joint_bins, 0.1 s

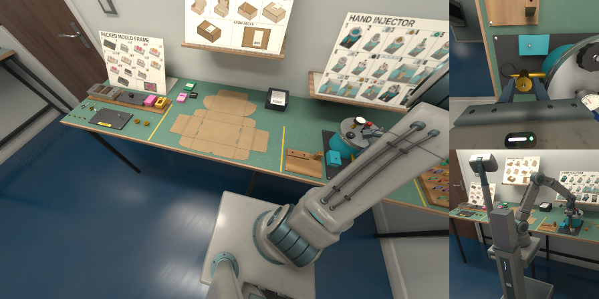R joints 28 26 -16 108 9 48 -142, 424 -309 84, -1 0 -100, 100 7 -1, 37. Torso joints 464. Base. Camera -10 168 635, 51 14 -85, 26 -97 0

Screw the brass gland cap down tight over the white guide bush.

135 127 137 129 122 127 96 87 128 128 128 128
